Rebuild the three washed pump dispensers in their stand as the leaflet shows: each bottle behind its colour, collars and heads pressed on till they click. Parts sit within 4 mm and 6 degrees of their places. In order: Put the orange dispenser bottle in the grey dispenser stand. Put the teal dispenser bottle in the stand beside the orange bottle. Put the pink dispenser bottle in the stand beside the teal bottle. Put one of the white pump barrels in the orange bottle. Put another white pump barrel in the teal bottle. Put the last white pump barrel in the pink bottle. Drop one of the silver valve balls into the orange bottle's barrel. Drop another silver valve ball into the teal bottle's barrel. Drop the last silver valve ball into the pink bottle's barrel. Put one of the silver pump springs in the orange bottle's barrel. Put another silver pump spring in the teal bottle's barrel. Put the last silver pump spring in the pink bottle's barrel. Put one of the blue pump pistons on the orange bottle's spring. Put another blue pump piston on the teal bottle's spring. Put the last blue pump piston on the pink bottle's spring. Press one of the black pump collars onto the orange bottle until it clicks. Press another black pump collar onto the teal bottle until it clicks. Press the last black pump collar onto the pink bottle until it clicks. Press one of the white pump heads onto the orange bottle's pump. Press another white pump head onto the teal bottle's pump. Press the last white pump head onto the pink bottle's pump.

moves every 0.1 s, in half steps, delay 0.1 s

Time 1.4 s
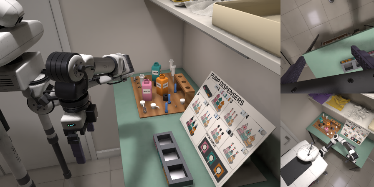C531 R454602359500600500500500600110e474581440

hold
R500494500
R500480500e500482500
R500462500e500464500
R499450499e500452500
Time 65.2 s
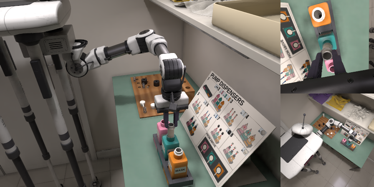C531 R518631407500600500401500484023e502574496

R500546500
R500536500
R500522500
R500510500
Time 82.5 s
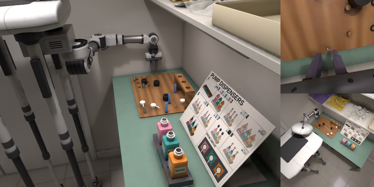C531 R513662604500600500401500484026e424598585

hold
R500514500
R499528501
R500532500
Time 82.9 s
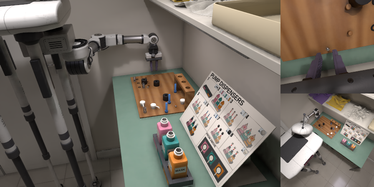C531 R513663604500600500401500484026e424598585

R501524501
R500520500
R500520500
R500522500
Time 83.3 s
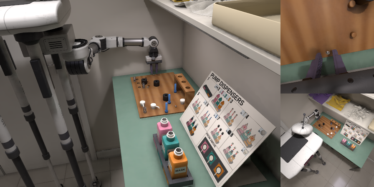C531 R513668604500600500401500484026e425601585

R500520500
R500512500
R500504500
hold
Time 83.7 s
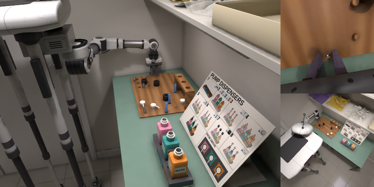C531 R513672604500600500401500484026e425603585

R500500500500500500483
hold
hold
hold
hold
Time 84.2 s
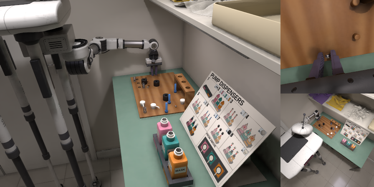C531 R513672604500600500401500484012e425603585

hold
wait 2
R500478494
R501456483
R502446455
